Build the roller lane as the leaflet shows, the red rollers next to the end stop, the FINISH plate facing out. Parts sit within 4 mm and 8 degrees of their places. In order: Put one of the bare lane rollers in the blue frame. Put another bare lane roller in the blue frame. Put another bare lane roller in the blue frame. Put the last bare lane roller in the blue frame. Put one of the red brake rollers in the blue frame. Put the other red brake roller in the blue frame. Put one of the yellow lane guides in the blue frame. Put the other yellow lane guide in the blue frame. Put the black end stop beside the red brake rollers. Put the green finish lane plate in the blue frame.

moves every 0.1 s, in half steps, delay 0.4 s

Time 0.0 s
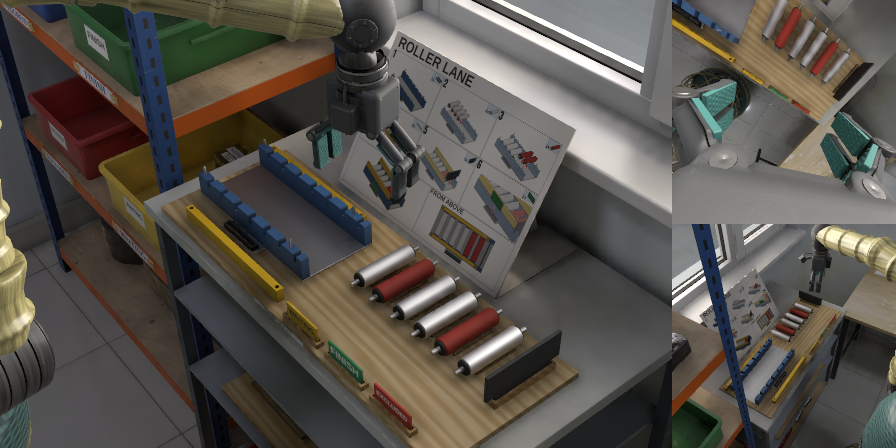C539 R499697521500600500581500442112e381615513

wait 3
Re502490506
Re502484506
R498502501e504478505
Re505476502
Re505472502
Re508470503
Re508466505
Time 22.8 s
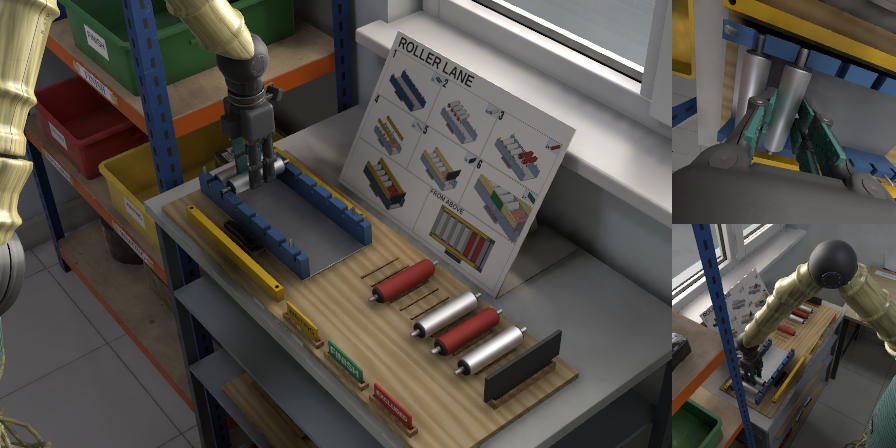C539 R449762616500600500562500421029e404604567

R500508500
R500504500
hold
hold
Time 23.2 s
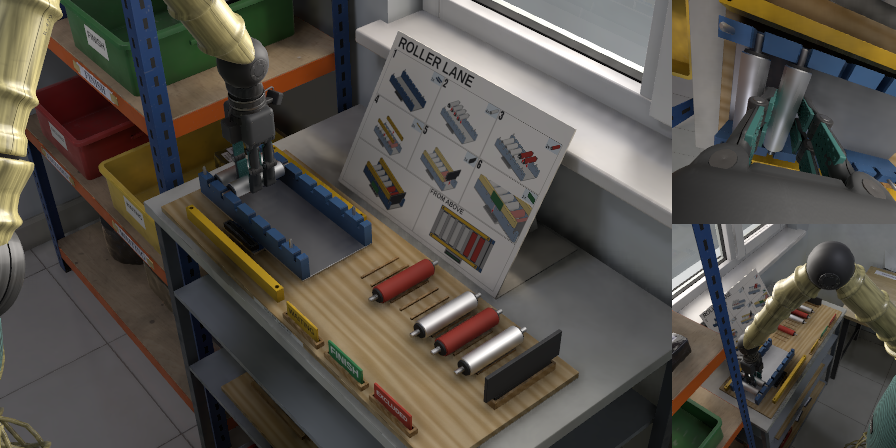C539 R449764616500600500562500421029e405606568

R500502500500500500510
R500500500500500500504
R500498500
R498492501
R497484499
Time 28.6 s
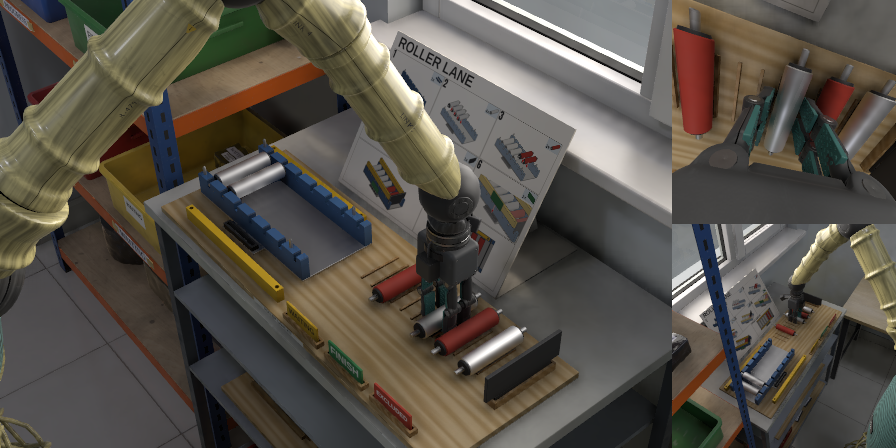C539 R528771533500600500561500421036e465613512

R498494501
R498484501
R496468501500500500490
R492454507
R475444525
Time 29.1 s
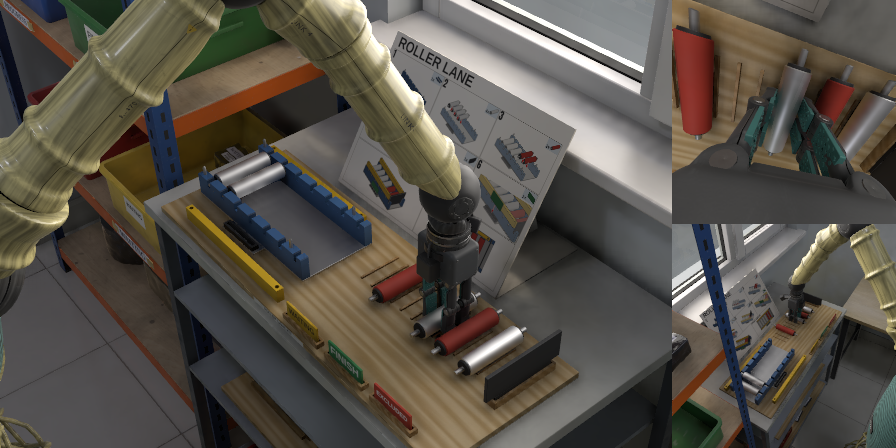C539 R528772533500600500561500421029e465613512

R454442546
R436450566
R426466574
R423480577
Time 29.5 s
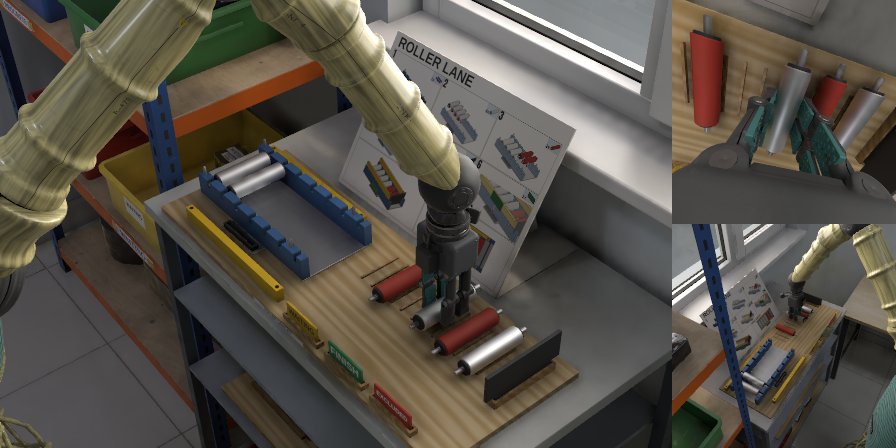C539 R528766533500600500561500421029e462610511

R424488579
R422490580
R421490578
R421490578
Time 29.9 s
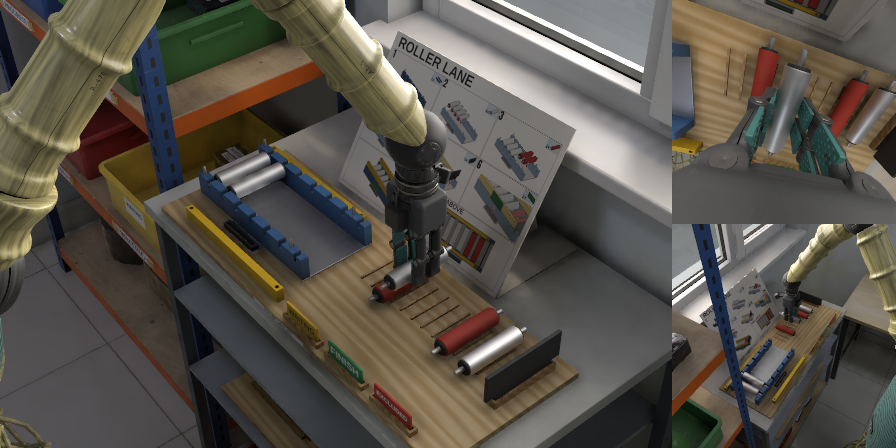C539 R515756546500600500561500421029e450601519

R421490578
R424490579e441492553
R422490580
R422490580
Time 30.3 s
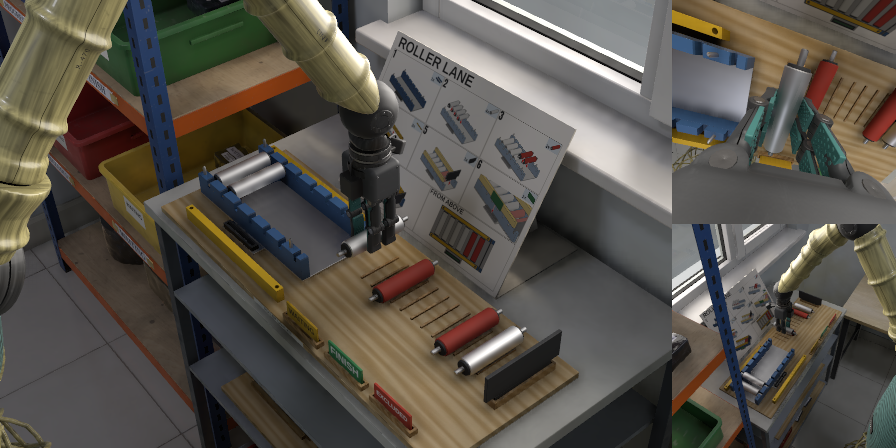C539 R499754563500600500561500421029e438598530

R423490577
R423490577501498502500
R423492577
R428502573
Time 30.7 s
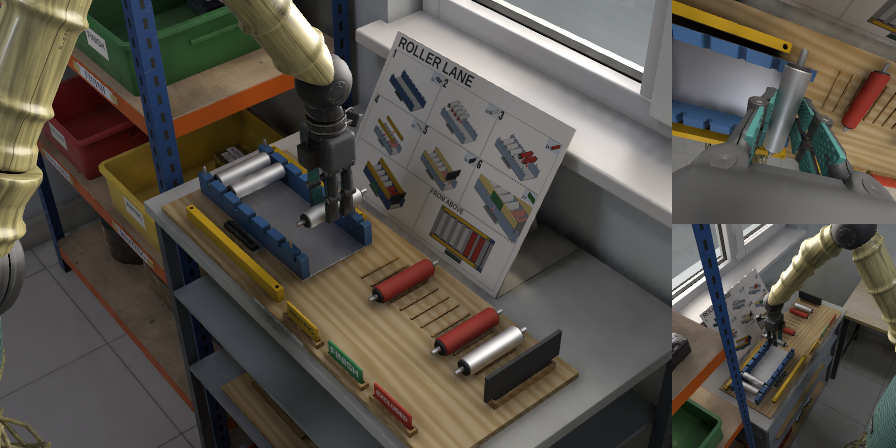C539 R482752580500600500561500421029e425596542

R439516563
R459526544
R480528521
R493524505
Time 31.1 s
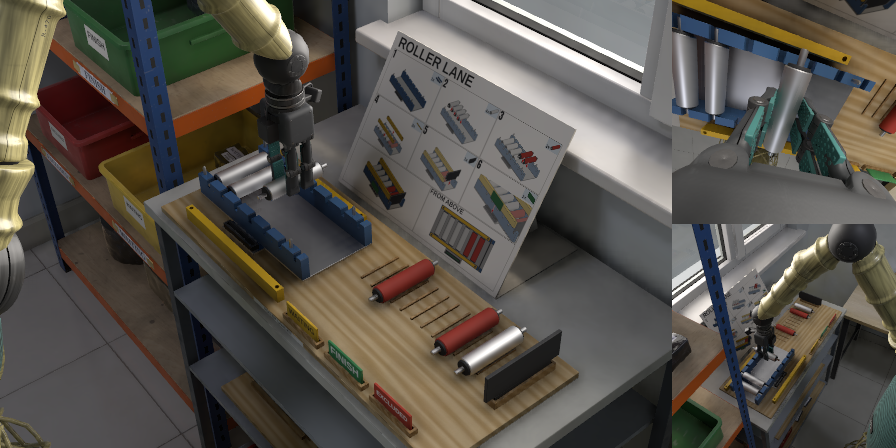C539 R465750597500600500562500421029e412595551

R500516500
R500508500
R500504500
R500502500
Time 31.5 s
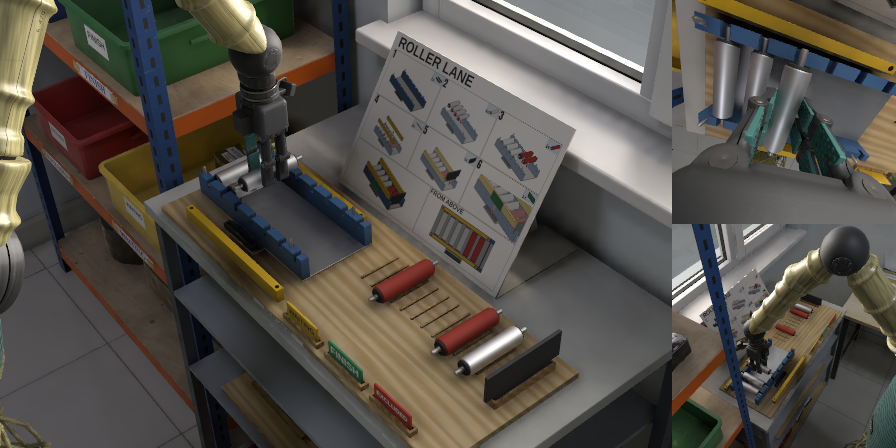C539 R456754607500600500562500421029e407599559

R500502500
hold
hold
hold
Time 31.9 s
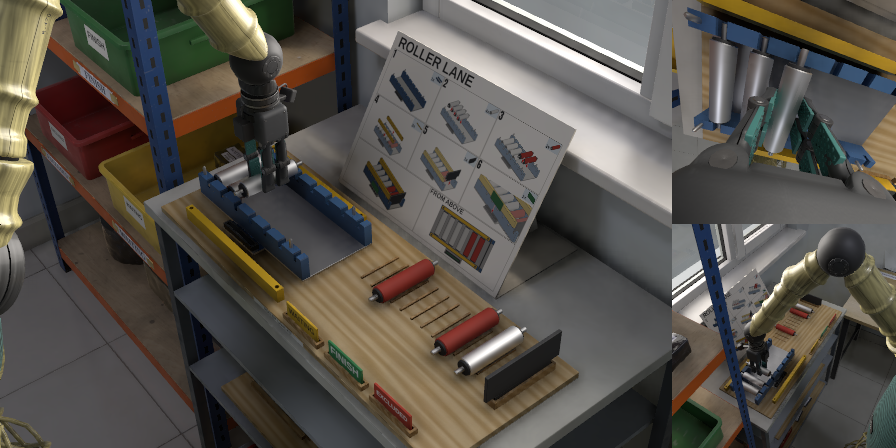C539 R456757607500600500562500421029e408600560

R499500498
R499504498
R500508500
R500508500
R500508500
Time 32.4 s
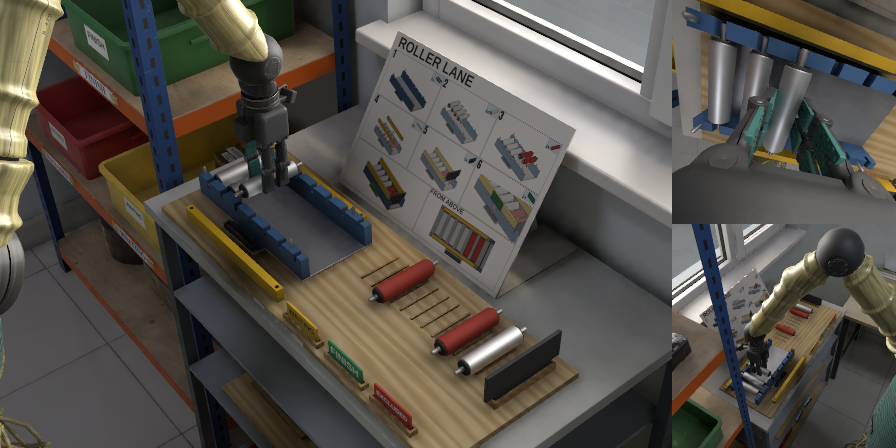C539 R456758607500600500562500421029e409600560

R498508501
R498510501
R500510500
R500510500
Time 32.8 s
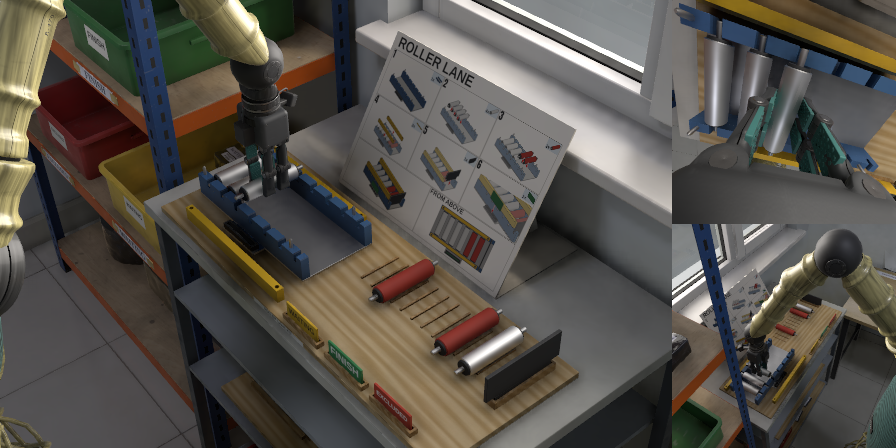C539 R456760607500600500562500421029e409601561

R500510500
R500510500
R500510500
R500508500
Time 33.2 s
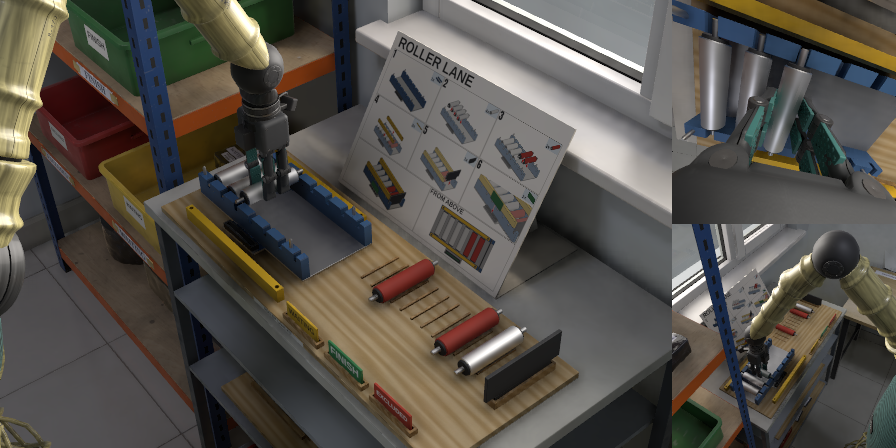C539 R456762607500600500562500421029e410603562

R498508501
R498508501
hold
hold
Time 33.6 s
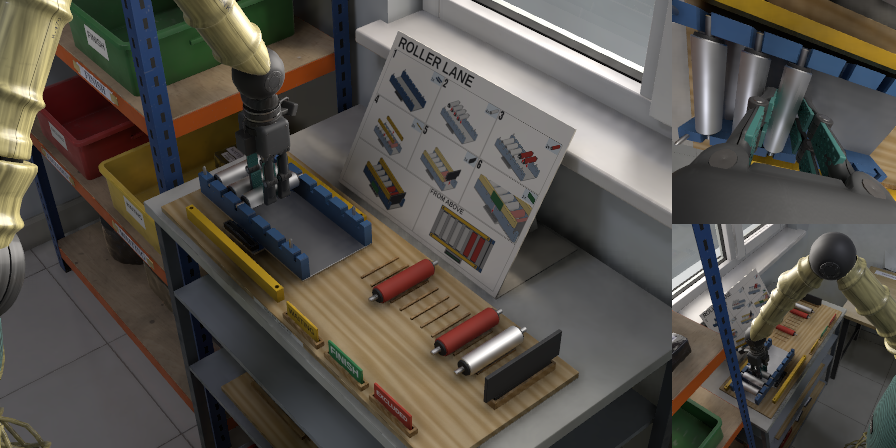C539 R456764607500600500562500421029e412604563

R500502500500500500510
R500500500500500500504
R499498498
R498492501
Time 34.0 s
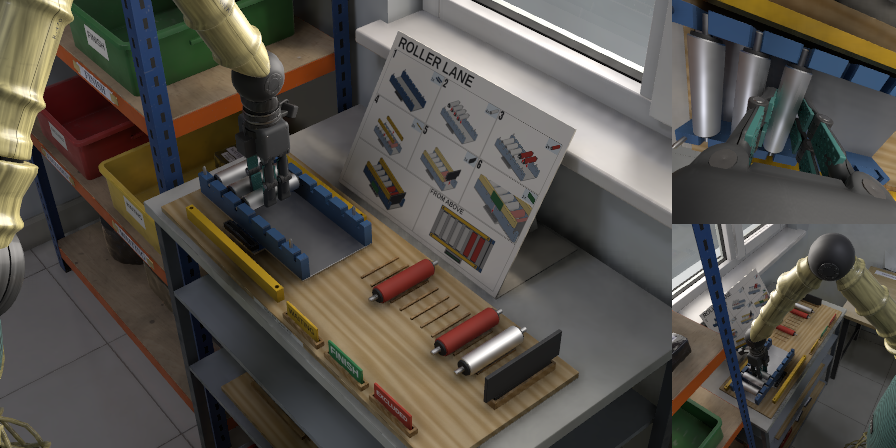C539 R456765607500600500562500421029e412605564

R498484501
R501474497
R507462491
R516452481
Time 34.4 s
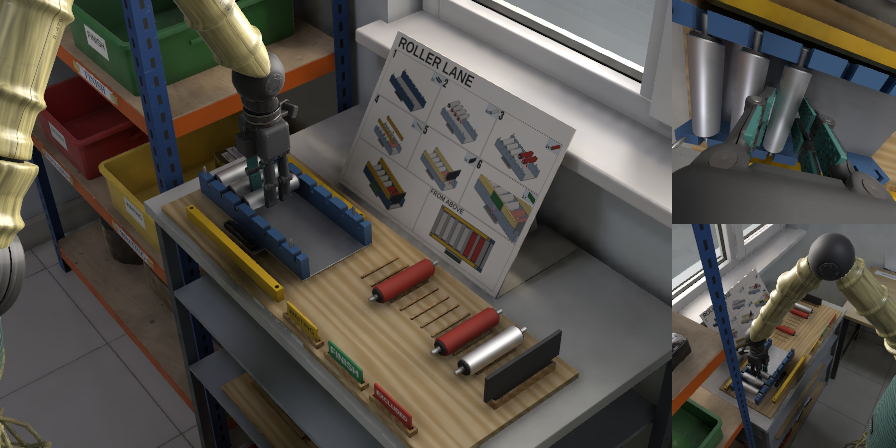C539 R456765607500600500562500421033e412605563

R535456456
R556464433500500500503
R570478421
R573490418
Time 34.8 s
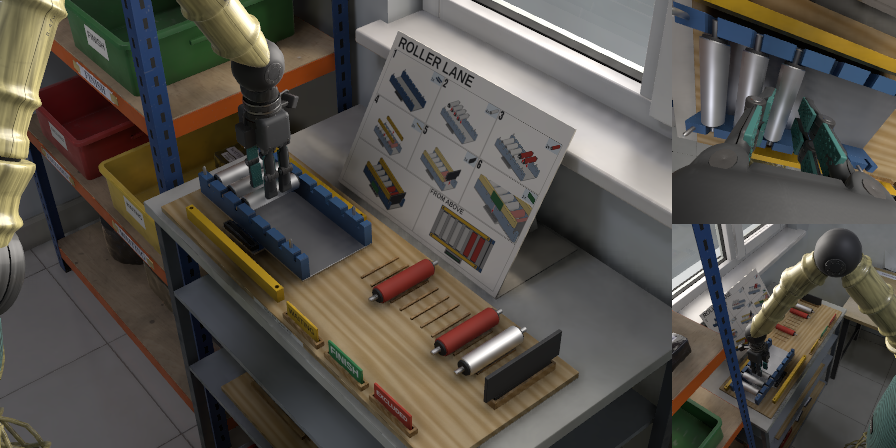C539 R457759606500600500562500421033e410601560

R571496417
R569496417
R571496417e542498458
R572498416e539500457
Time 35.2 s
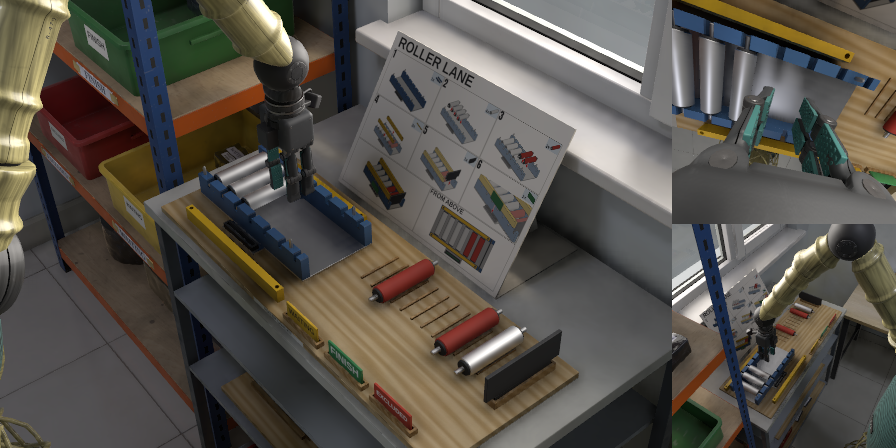C539 R469752591500600501562501421036e416596549

R571498417e543500451
R571496417e544502448
R571494419e542502449
R571496419e542504447
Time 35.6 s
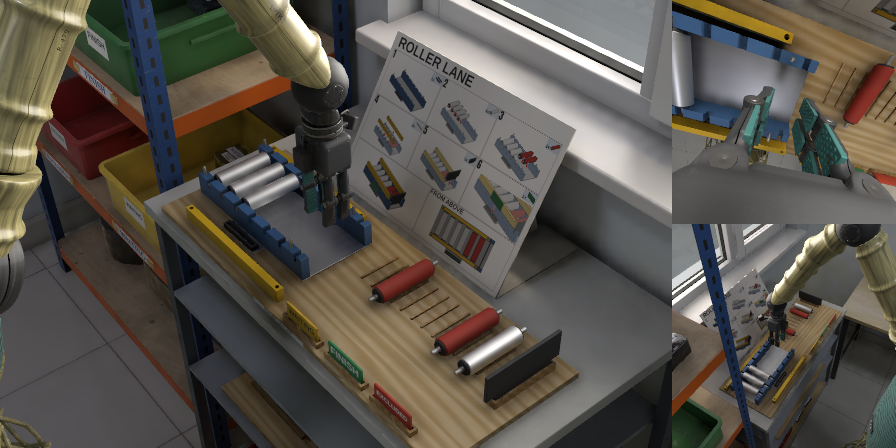C539 R484751573499600501562501421036e427594538

R571498417e540506448
R571498417e540508448
R571496417e537510447
R569494419e535510448
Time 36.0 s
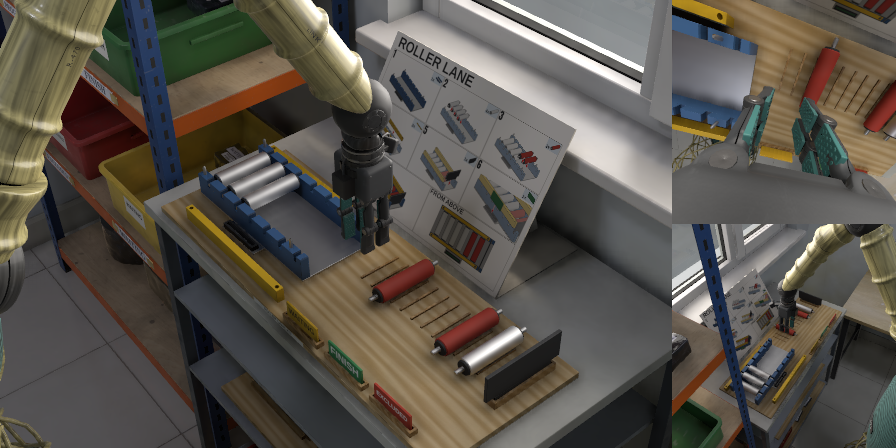C539 R498751557499600501562501421036e437595525

R569496419e535512446
R571496417499502498500e535514448
R570500415e535518448
R569502419e536520449
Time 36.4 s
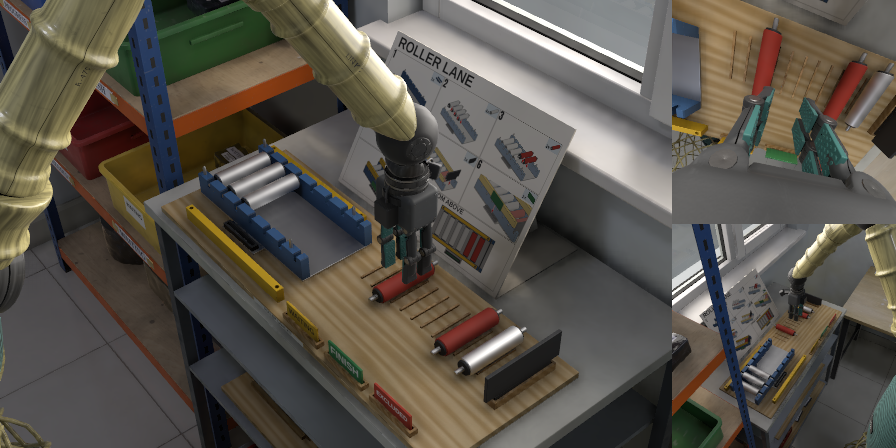C539 R515750537499600501562501421036e446597513

R559512432e535526458
R547522445e535528469
R526528466e526524485
R510524487e518516497
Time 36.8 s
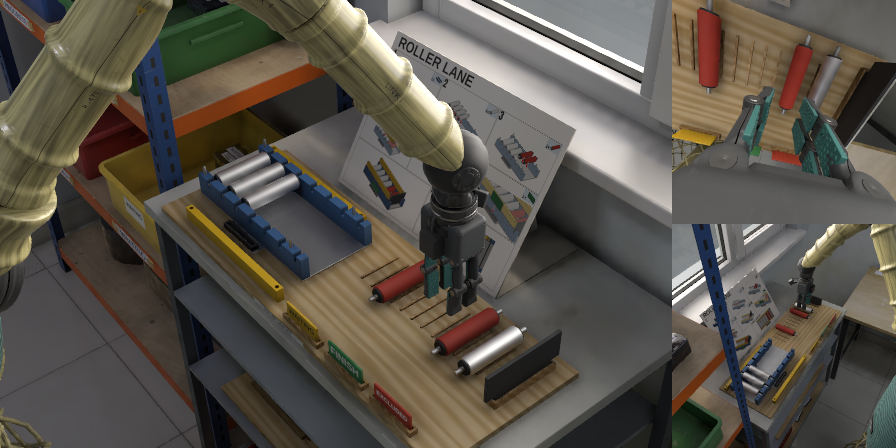C539 R530750519499600501561501421036e454600500

R502516499e510510505
R499508503e506504504
R498504501e501502504
R498502501e501502502
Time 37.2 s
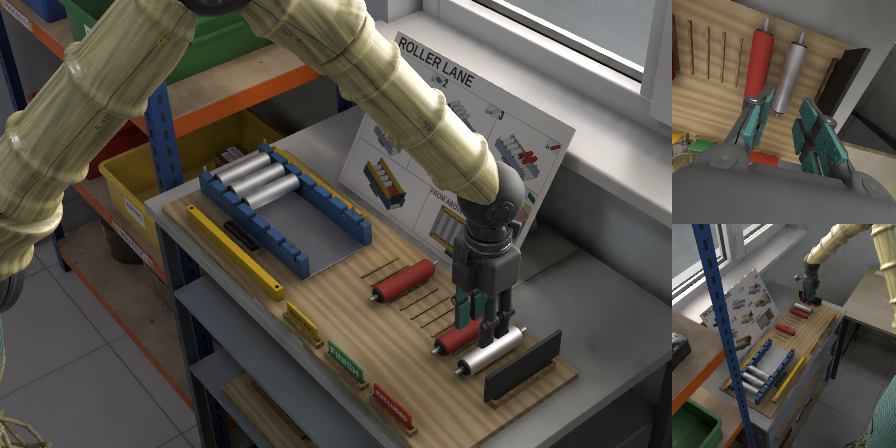C539 R539755508499600501561501421036e462606493

Re500502500
hold
hold
R507510508
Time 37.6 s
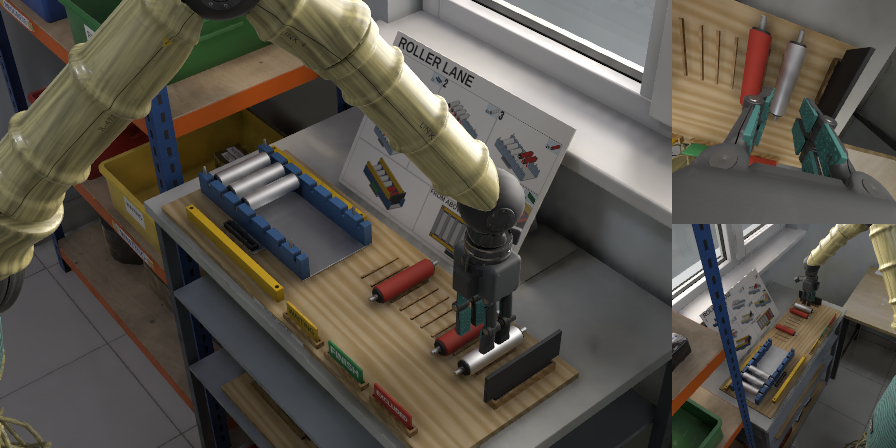C539 R539757508500600500561500421036e463607493

R515524518
R519538522
R517544521
R510540513
R501534504
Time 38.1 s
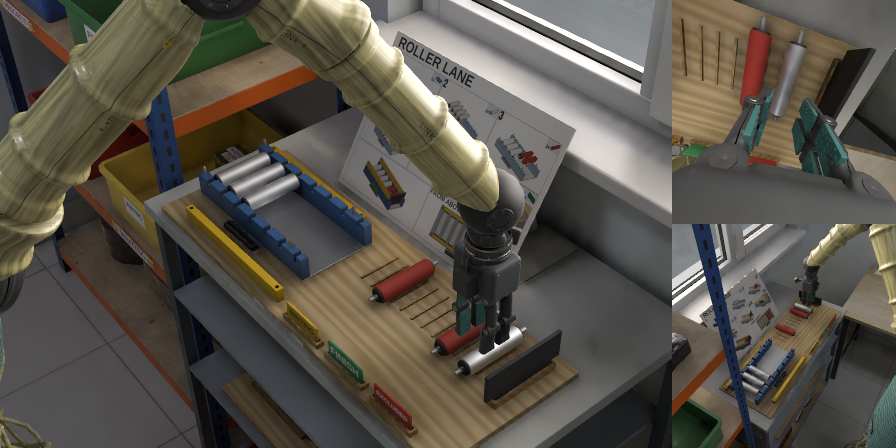C539 R539757509500600500561500421036e464608494

R500526500
R500516500
R498510501
R498504501
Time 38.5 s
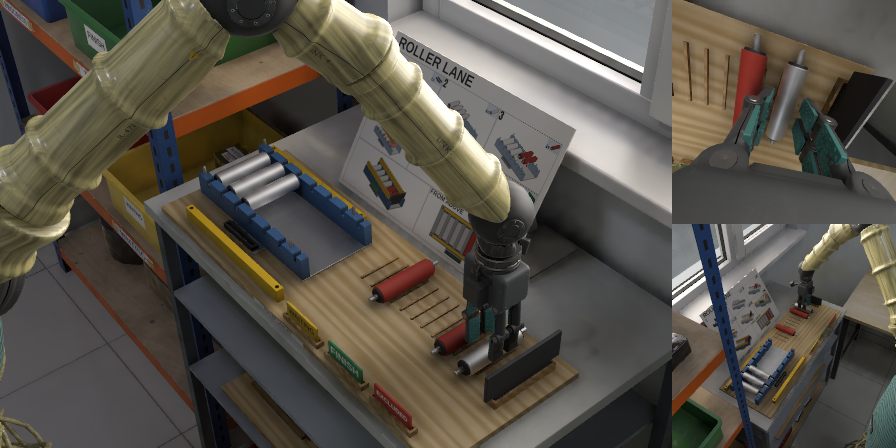C539 R543767513499600500561500421036e470615497

R498500501
R498498501500500500485
hold
hold
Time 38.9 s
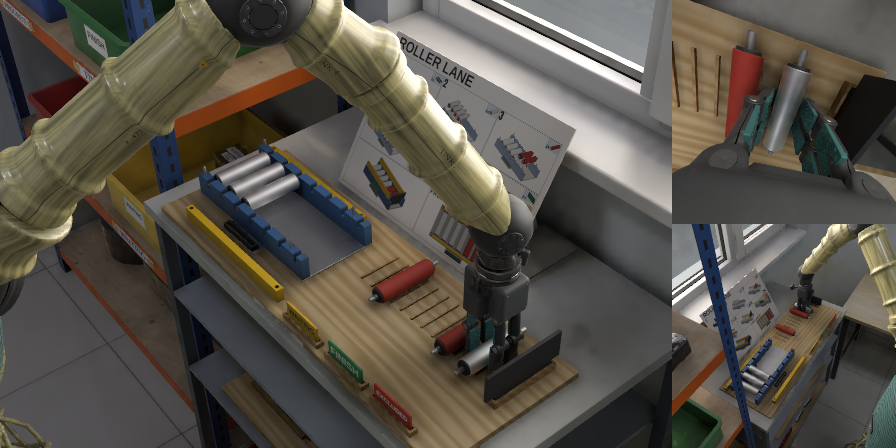C539 R543771513500600500561501421036e472618497

hold
R500498500
R500490500
R498478501
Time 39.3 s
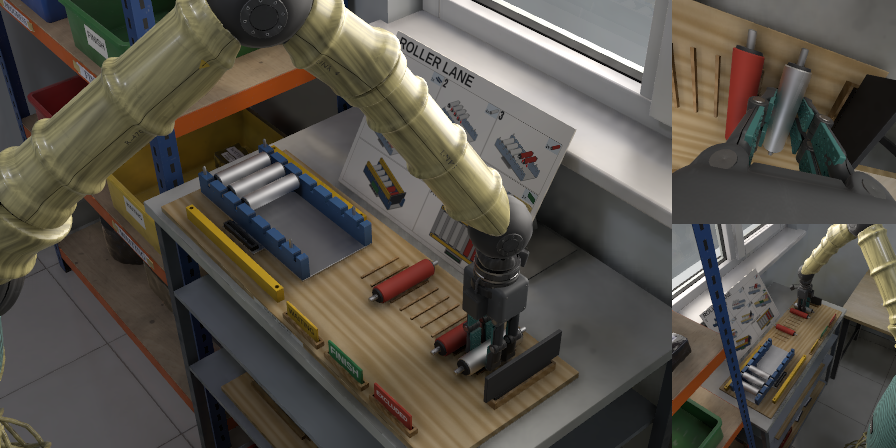C539 R543772513500600500561501421029e472618498

R492462507
R481450518
R458448542
R439456563
R428468575
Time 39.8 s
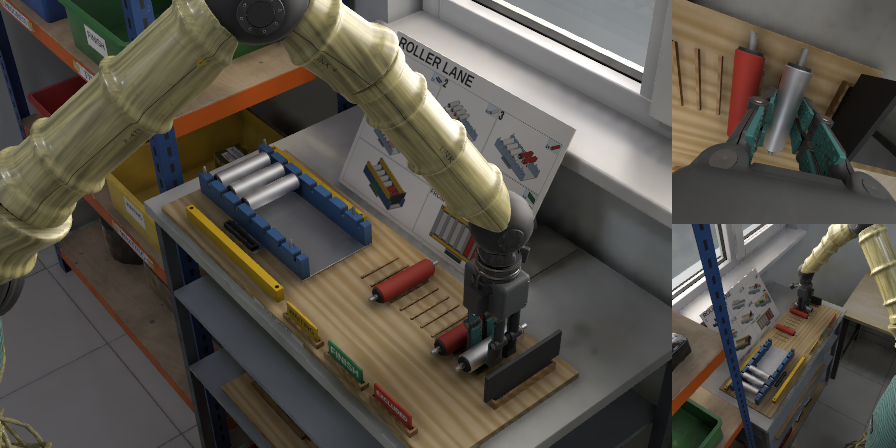C539 R543770513500600500561501421029e472617497

R424480579
R422488580
R424490579
R424488579500498500500
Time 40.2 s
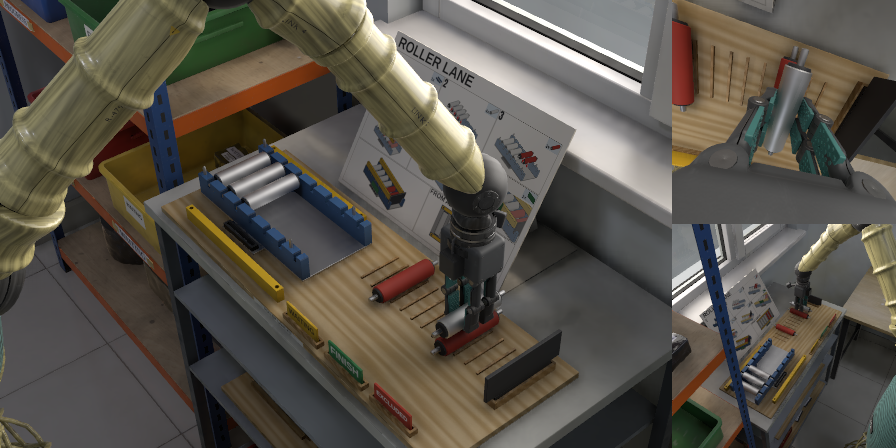C539 R534759523500600500561500421029e463608502

R422488580
R422488580
R424488579
R424488579
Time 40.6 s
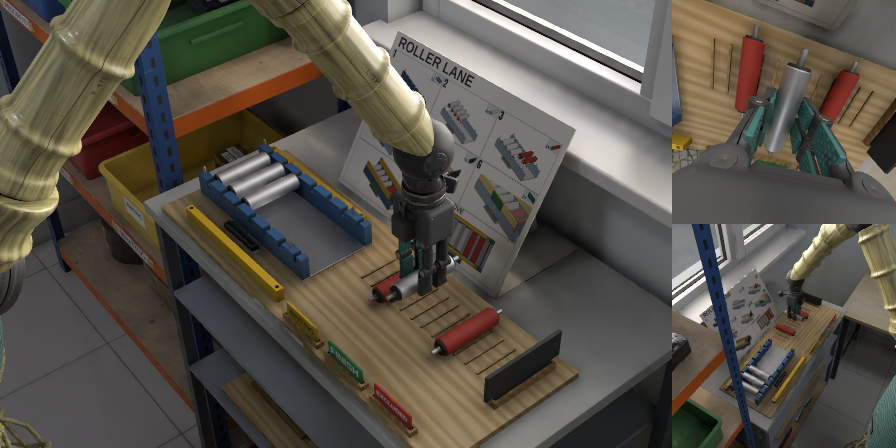C539 R519757538500600500561500421029e453602514

R422488580
R422488580
R424488579
R424488579
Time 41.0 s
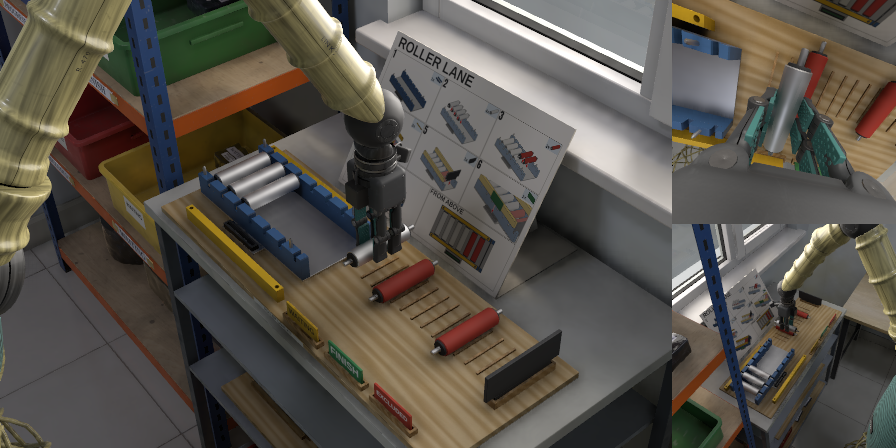C539 R503754556501600500562499421029e441598526

R424488579
R424488579
R427494578
R437506570
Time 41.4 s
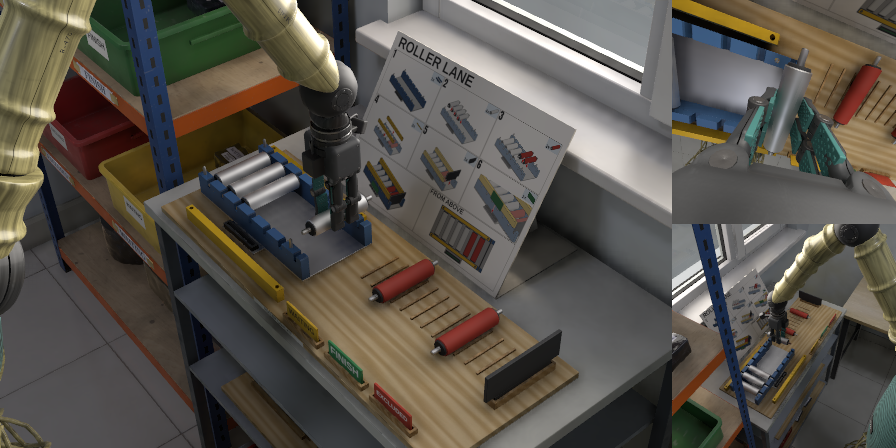C539 R486752573501600500562499421029e429595537

R446520555
R467528532
R488526513
R499520503
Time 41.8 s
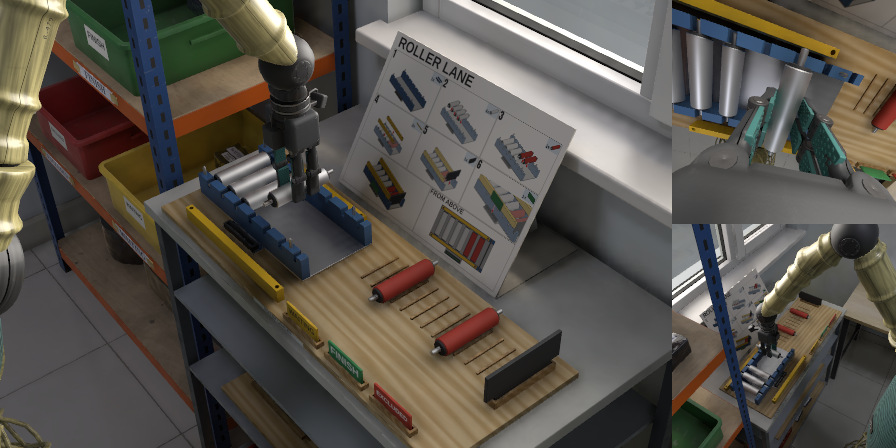C539 R468750592501600500562499421029e415595547

R502512499
R500506500
hold
R499502498
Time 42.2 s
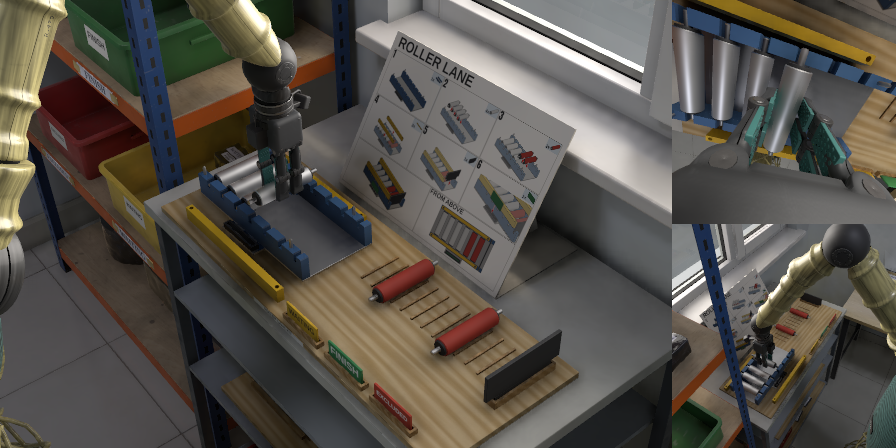C539 R463755598500600500562500421029e413598554

hold
R500500500
hold
hold
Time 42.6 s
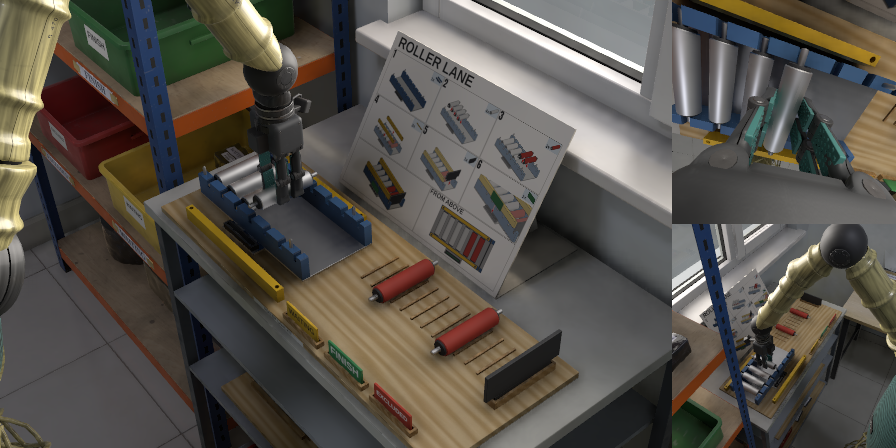C539 R463757598500600500562500421029e414599555

hold
R500500500
R500504500
R500508500
R500508500
R499508498
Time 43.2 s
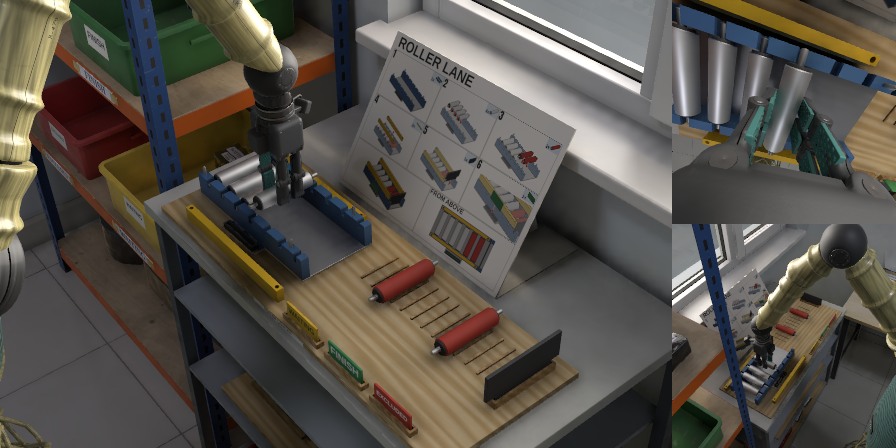C539 R463758598500600500562500421029e414599555

R497510499
R498510501
R500508500
R500508500
